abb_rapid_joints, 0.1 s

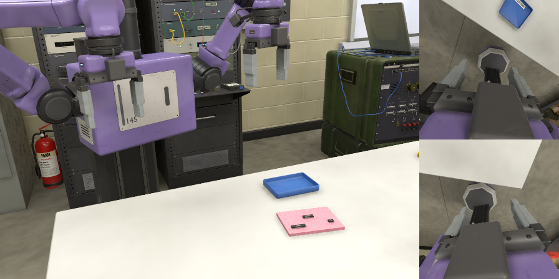R joints 167 47 43 118 -8 -107 83, 373 -202 180, 0 0 -100, 0 -100 0, 94. L joints 158 26 44 94 0 -106 74, 456 148 214, 0 0 -100, 0 -100 0, 94. Torso joints 617. Camera 1033 -463 364, -75 56 -34, 61 79 -5
T_ROB_R: MoveAbsJ [167.2,46.8,43.3,117.9,-7.8,-107.3,83.3], vmax, fine, tool0;
T_ROB_R: g_MoveTo 94.0;
T_ROB_L: MoveAbsJ [157.8,26.0,44.1,94.0,-0.3,-105.7,74.3], vmax, fine, tool0;
T_ROB_L: g_MoveTo 94.0;
Set_torso [617.0];

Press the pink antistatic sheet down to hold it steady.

T_ROB_R: g_MoveTo 54.0;
T_ROB_L: g_MoveTo 54.0;
